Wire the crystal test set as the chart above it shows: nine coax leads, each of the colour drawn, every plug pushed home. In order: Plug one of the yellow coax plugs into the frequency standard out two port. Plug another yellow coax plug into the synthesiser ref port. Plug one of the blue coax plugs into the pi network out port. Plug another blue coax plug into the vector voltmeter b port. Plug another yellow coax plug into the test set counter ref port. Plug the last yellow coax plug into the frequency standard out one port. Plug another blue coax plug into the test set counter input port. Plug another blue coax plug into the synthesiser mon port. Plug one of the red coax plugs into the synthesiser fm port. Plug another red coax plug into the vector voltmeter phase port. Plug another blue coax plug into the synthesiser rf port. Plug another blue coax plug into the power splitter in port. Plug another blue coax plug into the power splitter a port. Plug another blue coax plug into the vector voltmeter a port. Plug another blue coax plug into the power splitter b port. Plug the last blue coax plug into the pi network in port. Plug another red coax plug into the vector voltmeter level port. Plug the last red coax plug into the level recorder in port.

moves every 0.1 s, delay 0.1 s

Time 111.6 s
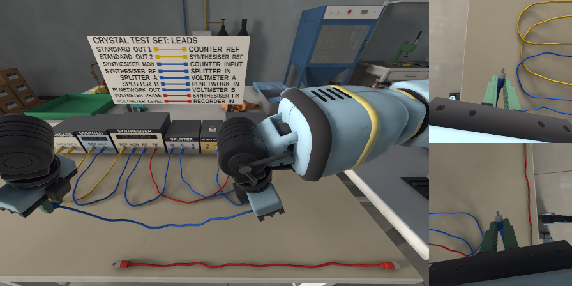C536 R533580300541591507516500401013e585516288 L402580303459591508518499598013e363532252 E500537

R496477535500482500500 L528477534499518500500
R495482536500482500500 L529482535500519500500
R495485536501482499500 L530486535501519500500e521486523
R495486537501481499500 L530487535501518500500
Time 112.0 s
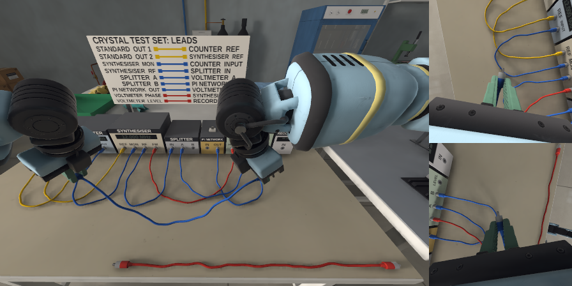C536 R531571314538591517542500409013e585513287 L415570317462591518544501590013e371526263 E500537

R495487537501481500500 L530487536500518500500
R495488537500482501500 L530488536500518500500
R495488538500482500500e496498500 L530488536500518499500
R495487538501482500500 L530487536501519499500
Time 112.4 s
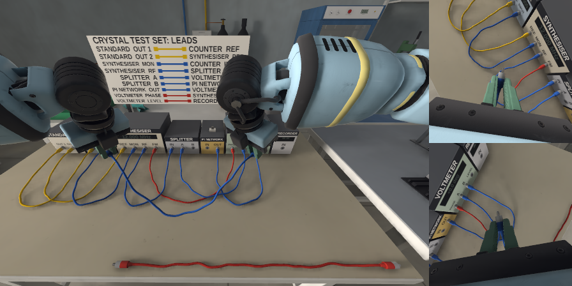C536 R529565331532591527565500424013e583513287 L428565333468591528567501574013e381522273 E500537

R495487536501482500500 L530487536501518500500
R495488534500483500500 L528488534501517500500e525493516
R496491528500486500500 L523491527500514500500
R497493520501490500500 L516493519500510500500
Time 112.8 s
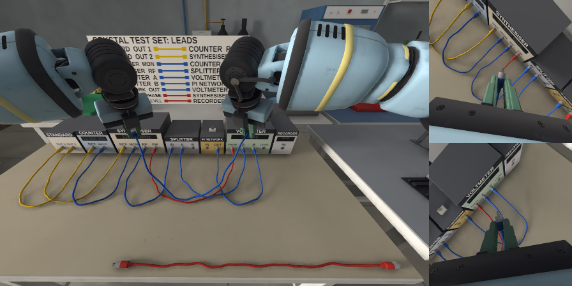C536 R527559346524591534582500443013e580513288 L440559348477591535584500554013e392519281 E500537

R499496510501494500500 L508497509501505500500
L502499503
L500500500
hold
